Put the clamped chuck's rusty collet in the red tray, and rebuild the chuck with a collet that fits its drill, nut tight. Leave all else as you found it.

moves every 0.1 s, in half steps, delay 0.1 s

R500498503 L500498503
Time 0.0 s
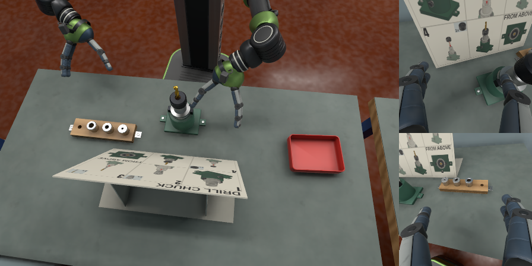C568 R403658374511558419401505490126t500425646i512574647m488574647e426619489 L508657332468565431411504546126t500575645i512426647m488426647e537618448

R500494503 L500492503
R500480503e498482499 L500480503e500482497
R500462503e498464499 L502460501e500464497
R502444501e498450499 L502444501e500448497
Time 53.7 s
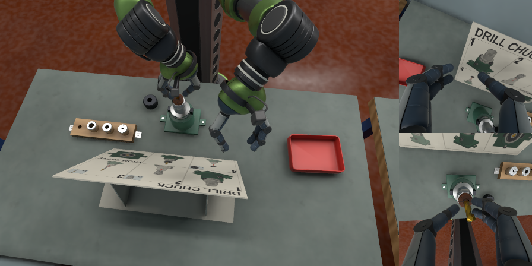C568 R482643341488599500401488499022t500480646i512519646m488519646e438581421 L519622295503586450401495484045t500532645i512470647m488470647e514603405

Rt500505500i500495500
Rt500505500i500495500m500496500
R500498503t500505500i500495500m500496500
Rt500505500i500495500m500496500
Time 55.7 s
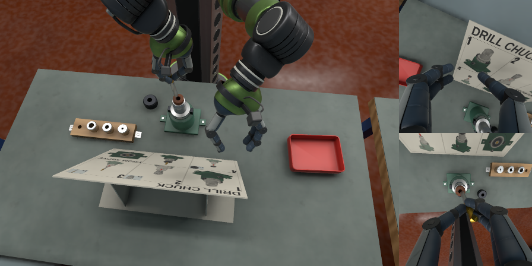C568 R478624343488599500401488502000t500493645i512506646m488511647e437582422 L516623294502587450402492482045t500532645i512470647m488470647e514603406

R380502571500524500500 L381518531502480527500
R375514575500524500500 L377520546502478530500
R375522575502524501500 L384524564505478529500
R376526573502524501500 L396528581505476529500
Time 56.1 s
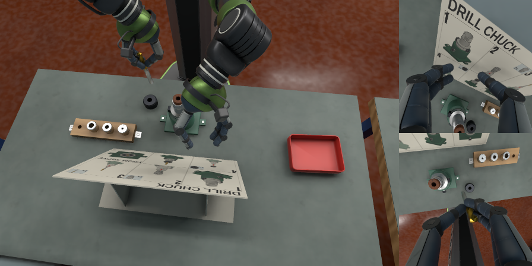C568 R459624354489599501402489515000t500493645i512506646m488511647e428592434 L496626299495587451407478471045t500532645i512470647m488470647e511604414

R376530573502524501500 L414532596507476526500
R376532573502524501500 L431534606511476524500
R376534573502524501500 L451532607520478516500
R376534570502524501500 L466530601531478506500
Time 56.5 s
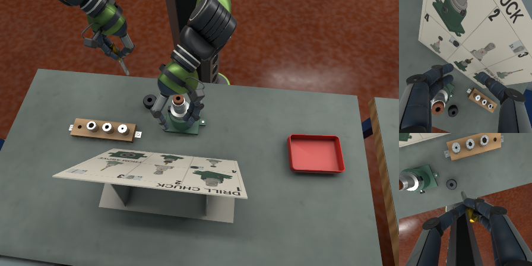C568 R438629365489599503405489528000t500493645i512506646m488511647e419599448 L482631315489589455416467457045t500532645i512470647m488470647e510604430

R377534569502524501500 L479528591537480499500
R383534568500524503500 L490526581542482495500
R403530556500520503500 L497528574543482493500
R427522544500516503500 L505528568545482492500
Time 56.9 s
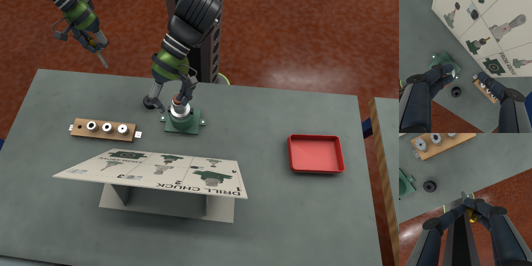C568 R418635377490599505409489541000t500493645i512506646m488511647e414603462 L479636330493596473422478441045t500532645i512470647m488470647e513602438

R459512526 L507534559543484491500
R480506515 L508538547537486491500
L506544531526490493500
L505548517515494497500
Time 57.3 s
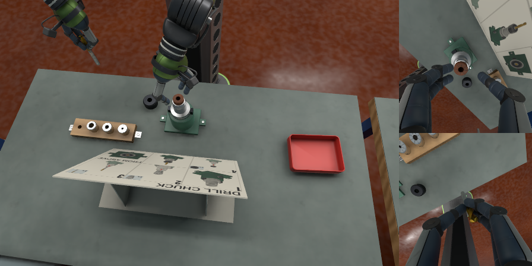C568 R411637381489599506412488546000t500493645i512506646m488511647e414603468 L480642340499600496427496431045t500532645i512470647m488470647e514603437

L502542507
L502530504
L500516503
L500508503
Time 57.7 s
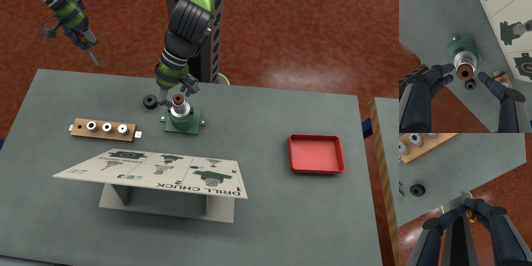C568 R411637381489599506412488546000t500493645i512506646m488511647e414604468 L480649341500600500428500430045t500532645i512470647m488470647e514603436

hold
hold
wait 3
Lt500492500i500509500m500509500
Lt500488500i500512500m500512500
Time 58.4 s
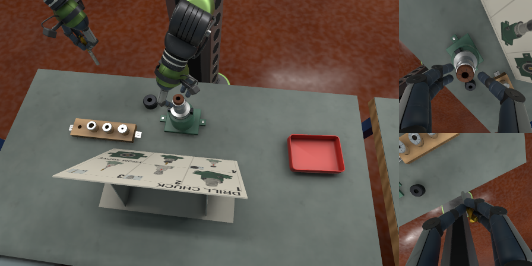C568 R411637381489599506412488546000t500493645i512506646m488511647e414604468 L480650341500600500428500430045t500532645i512470647m488470647e514603437

Lt500488500i500512500m500512500
Lt500499500i500502500m500502500
Lt500495498i500504498m500504498
Lt500489495i500509496m500508496
Lt500484494i500512496m500511496
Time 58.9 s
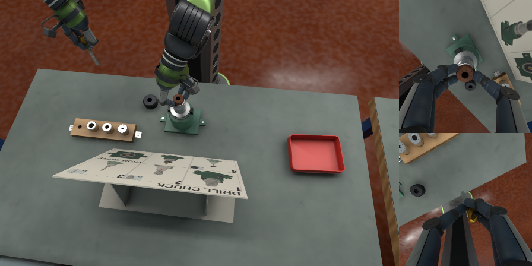C568 R411637381489599506412488546000t500493645i512506646m488511647e414604468 L480650341500600500428500430027t500523645i512479647m488480647e514603437

hold
L500490503i500512496m500510497
L500476503
L500460503m500511497
